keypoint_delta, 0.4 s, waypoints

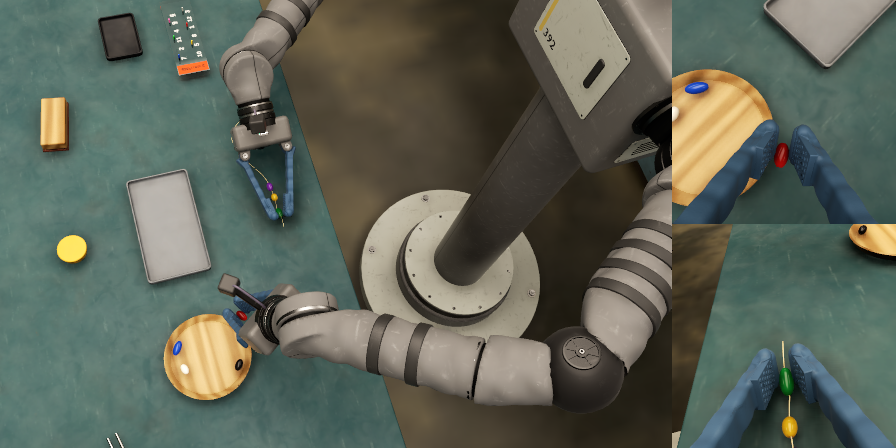R 21 1178 522, 27 47 -84, -95 -1 -31, 10. L -41 1130 322, -40 86 31, 60 -1 80, 10. Camera 1203, 9 92 39, 99 -10 0

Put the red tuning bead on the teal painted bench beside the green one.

R500500500496501499504501501 L544516577542492533532492558
